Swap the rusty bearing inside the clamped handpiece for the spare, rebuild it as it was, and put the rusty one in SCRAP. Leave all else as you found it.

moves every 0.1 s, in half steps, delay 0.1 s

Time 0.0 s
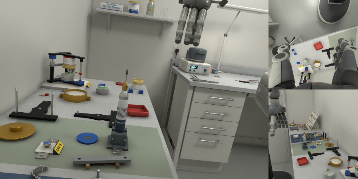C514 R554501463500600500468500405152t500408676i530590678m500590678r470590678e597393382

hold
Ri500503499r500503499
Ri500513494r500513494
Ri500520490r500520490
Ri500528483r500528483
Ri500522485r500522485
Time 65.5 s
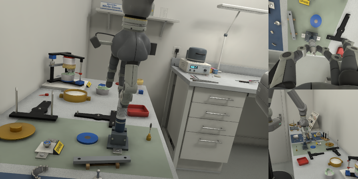C514 R500544395498600508479491597018t500477676i530601674m500518678r470596675e562398375

R499498502500402500500i500498501
R499498502500404500500
R499498502500404500500
R499498502500404500500
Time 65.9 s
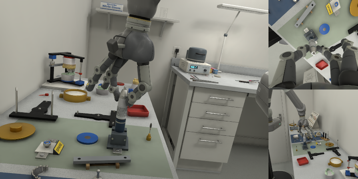C514 R500544395493600505413491548018t500477676i530598675m500518678r470595677e566398382

R498498499499404502500e522510546
R498498499499404502500
R498498499500404500500
R498498499500404500500
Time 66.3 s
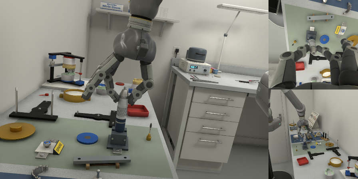C514 R500544395491600498403491477018t500477676i530598675m500518678r470595677e571400391

R498498499498402499500
R498498499498400499500
R498500499500398500500e511530554
R498498499500398500500
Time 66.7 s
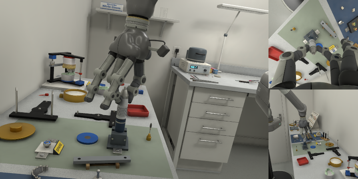C514 R500544395495600493445491417018t500477676i530598675m500518678r470595677e573405401

R499498497500398500500
R499500497500396500500
R501498498500394500500
R501498498500394500500
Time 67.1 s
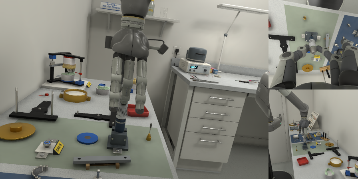C514 R500543395502600492521492403018t500477676i530598675m500518678r470595677e575411411

R501498498500394500500e494526528
R501498498501400498500
R501498498501418498500
R501498498500442500500
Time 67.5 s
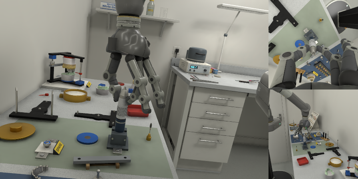C514 R500543395507600495583492445018t500477676i530598675m500518678r470595677e573416417

R501498498500472500500
hold
hold
hold
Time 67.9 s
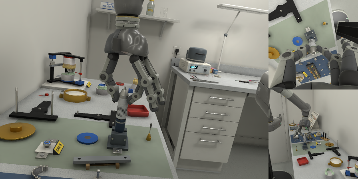C514 R500543395508600497592492462018t500477676i530598675m500518678r470595677e573417418

hold
Rt500515494i500499500m500478490
Rt500504499i500499500m500493498
R501498498500502500500t500499500i500501500m500501500
R500498500500506500500t500498500i500501500m500502500
R500500500498526499500t500497500m500503500
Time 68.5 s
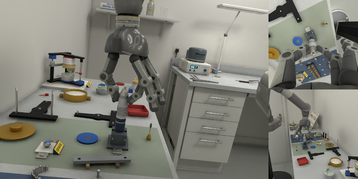C514 R500543395508600497591492460022t500475676i530598675m500520678r470595677e573417418

R500500500500550500500t500496500i500501499m500505500r500502499
R500500500500576500500t500496500i500513492m500506500r500515491e509492491
R502500501500594500500t500498500i500516490r500517491
R502502501500602500500i500516490r500516490
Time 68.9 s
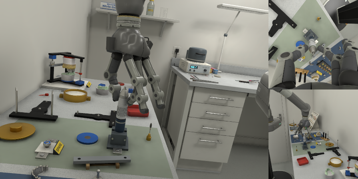C514 R500543395506600493565491424031t500471676i530604672m500525678r470602673e573416416

R500500500500604500500t500501500i500515489r500515489
R500500500500604500500i500511491r500507494
R500500500500602500500r500508494
R501500498500602500500i500504496e486458433
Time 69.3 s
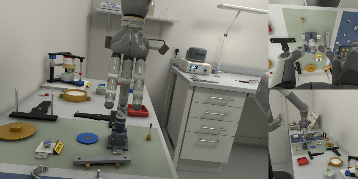C514 R500544395500600491492491401032t500471676i530622660m500527678r470614666e574411410

R500500500500604500500r500506495e481454421
R498498499501602503500r500505496
R500498500499600502500r500505496
R501498503500598500500r500505496
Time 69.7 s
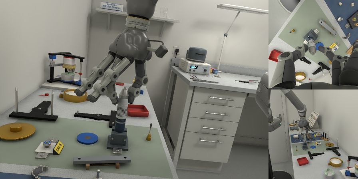C514 R500544395493600495424491436032t500471676i530624657m500527678r470619662e571402396

R500500500500596500500r500504496
R499500497500594500500
R500500500500596500500r500503497
R502500501500594500500r500503497
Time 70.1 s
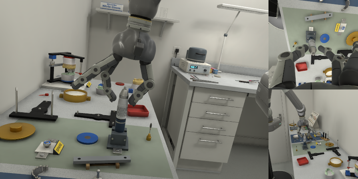C514 R500544395491600500400491505032t500471676i530624657m500527678r470621660e568399386

R500500500500594500500
R500498500500594500500
R500498500500594500500
R500500500500596500500r500503497
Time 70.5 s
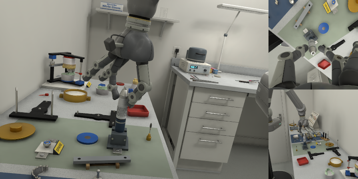C514 R500543395493600506429491569032t500471676i530624657m500527678r470620661e565397377

R500502500501598498500e481502481
R500500500501600498500
R500500500500604500500r500503497
R501500498502608501500
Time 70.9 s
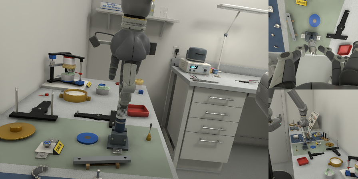C514 R500543395500600508496492600032t500471676i530624657m500527678r470619662e561398372

R500500500500612500500r500503497
R500500500500612500500r500503497
R502500501501612498500r500503497
R500500500501604498500e485506494
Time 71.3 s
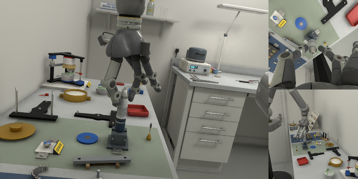C514 R500544395505600506565492575032t500471676i530624657m500527678r470617663e556399368

R500500500500582500500
R501500503500554500500
R500500500500526500500r500506495
hold
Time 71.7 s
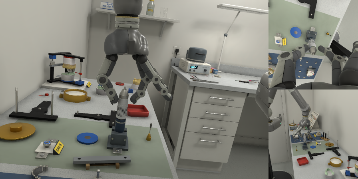C514 R500544395509600502598491520032t500471676i530624657m500527678r470616665e554400367

hold
Rr500505496
Rr500505496
Rr500505496
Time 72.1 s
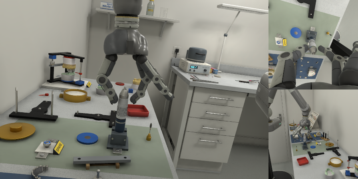C514 R500544395509600501598491519032t500471676i530624657m500527678r470620662e553400367

Rr500504496
hold
Rt500506500m500495500
hold
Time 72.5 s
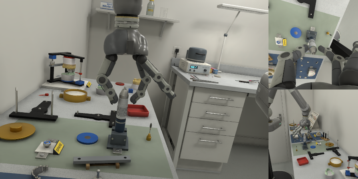C514 R500544395509600502598491520032t500472676i530624657m500527678r470624658e553400367

Rm500495500
Rt500500499m500495500
Rm500495500
Rt500502499m500499499
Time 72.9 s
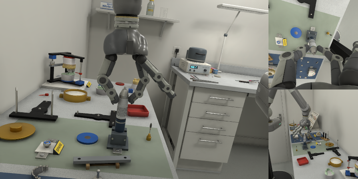C514 R500544395509600502598491520023t500474676i530624657m500521678r470624657e553400367

Rt500508498i500498502m500494497r500498502
Rt500513497i500495504m500487495r500494505
Rt500516495i500493506m500480492r500493506
Ri500492506r500492506
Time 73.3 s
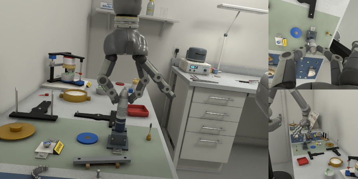C514 R500544395509600502598491520020t500476676i530621659m500520678r470621660e553400367

R502498501500492500500i500492506r500492506
R502498501500470500500i500492506r500492506
R502500501500444500500i500492505r500492505
R502500501500418500500i500492505r500492505
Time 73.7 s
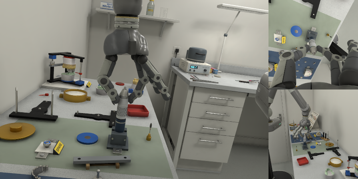C514 R500544395508600503593491535020t500476676i530612666m500519677r470612667e554400367

R502498501500402500500i500492505r500492505
R502498501500394500500i500492505r500492505
R502500501500392500500i500492504r500492505
R502500501500394500500i500492504r500493503
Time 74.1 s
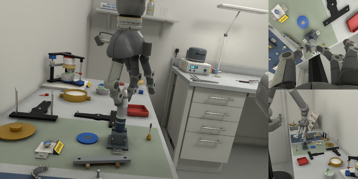C514 R500544395504600508545491589019t500476676i530603672m500519677r470602673e557399369

R501498503500396500500i500493503e522494521
R499498502500398500500
R499500502500398500500r500498501
R499500502499400502500
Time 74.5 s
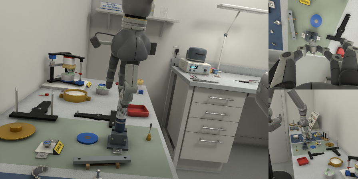C514 R500544395498600508468491594019t500476676i530595676m500519677r470596675e561398373

R499500502499404502500
R499500502500404500500
R499500502500404500500
R499500502500404500500e519506540
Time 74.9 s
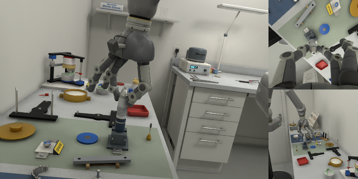C514 R500544395493600504413492548019t500476676i530595676m500519677r470595676e565397378

R499500502500404500500
R497500501499404502500
R498500499499404502500
R500500500500404500500
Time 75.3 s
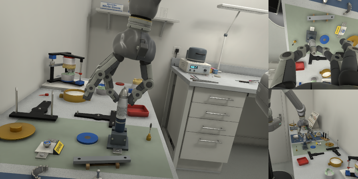C514 R500544395491600499401491486019t500477676i530595676m500519677r470595676e569399387

R498500499500402500500
R498500499500408500500
R500500500500426500500e508518543
R498500499500450500500
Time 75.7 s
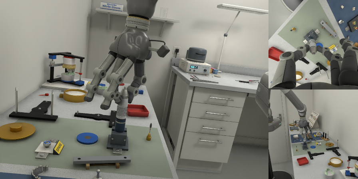C514 R500544395494600494436491424019t500477676i530595676m500519677r470595676e571402396

R500500500500476500500
hold
hold
R500500500
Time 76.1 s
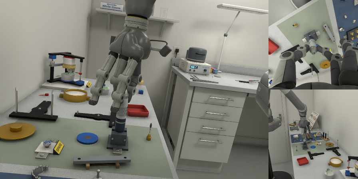C514 R500544395496600493456492411019t500477676i530595676m500519677r470595676e572404400

hold
hold
R500488500
R500478500
R501484498
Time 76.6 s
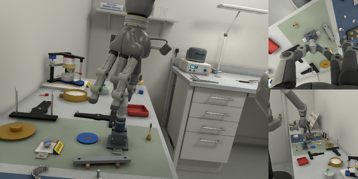C514 R500542395496600493455492411019t500477676i530595676m500519677r470595676e573404400

hold
R500500500498500499500
hold
hold
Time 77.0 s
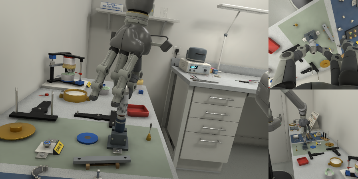C514 R500541395496600492455491411019t500477676i530595676m500519677r470595676e574403399

R500488500t500513495m500483493
R500476500t500512496m500485494
R500460500t500511496m500486495
R498446499t500510497m500487496
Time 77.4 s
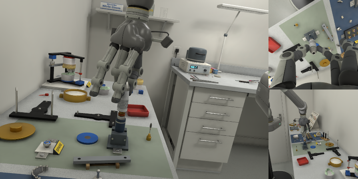C514 R500538395496600492455491411020t500477676i530595676m500519677r470595676e575402398

R499440502t500509497m500488496
R500440500
R500440500
R497442501t500508497m500488496
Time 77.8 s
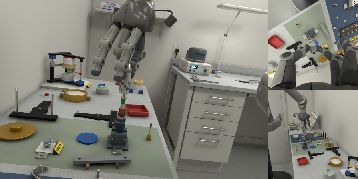C514 R500526395496600492455491411020t500477676i530595676m500520678r470595676e581397390

R490460510500506500500
R480484523500516500500
R465518540500532500500
R454550550498548499500m500489496
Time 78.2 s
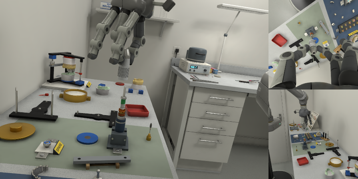C514 R497517398495600493448491415020t500477676i530595676m500520678r470595676e583395386

R454574548500562500500
R459584541500570500500
R468590533502572501500
R473596529502570501500
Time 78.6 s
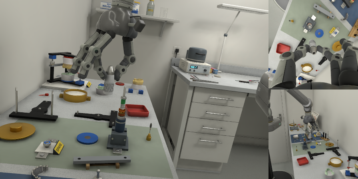C514 R487534408493600494414491449020t500477676i530595676m500520678r470595676e571403398

R479600522502566501500
R484600516502558501500e439542517
R491588509503538504500e450540516
R497570505503520504500
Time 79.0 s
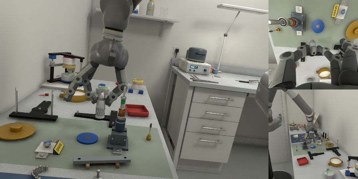C514 R483553413493600498401492489020t500477676i530595676m500520678r470595676e556413403

R502546501
R501526498
R500510500
R500502500500500500500
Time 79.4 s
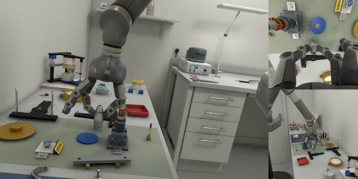C514 R483564413491600500400491498020t500477676i530595676m500520678r470595676e550418405

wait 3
Rt500504499m500494498
Rt500500499m500499500
Rt500498500m500501500
Rt500497500m500503500
Rt500497500m500504500
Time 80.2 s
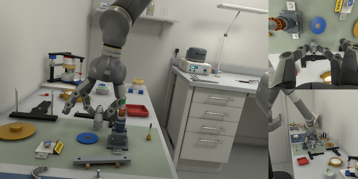C514 R483564413491600500400491498023t500475676i530595676m500521678r470595676e550418405

Rt500497500i500502499m500504500r500502499
Ri500511495r500511494
Ri500516491m500502500r500517491
R500490500i500520488r500517490
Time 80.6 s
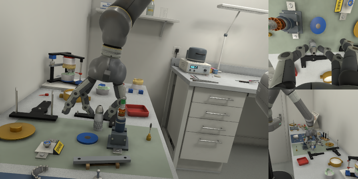C514 R483564413491600500400491498030t500472676i530598675m500525678r470597675e550418405

R500474500i500518488r500516489
R502456501i500514490r500513490
R502442501r500510492
R502436496500514500500i500504496r500506495
